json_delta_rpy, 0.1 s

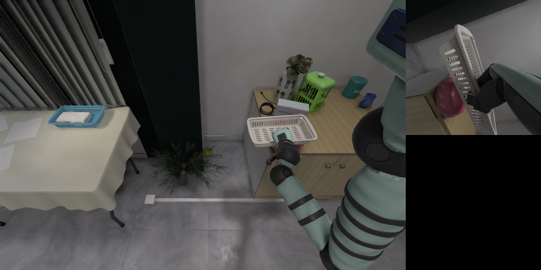R 366 -49 223, 35 -54 -77, 93 25 26, 0, tips 15 38 124, 21 50 125, 5 50 123, -11 48 122, -28 48 109. Base. Camera -190 298 895, 67 3 -74, 2 -100 -3

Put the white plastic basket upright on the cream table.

{"base": {"forward": -1.3, "left": 23.8, "turn_left": 0.0}}
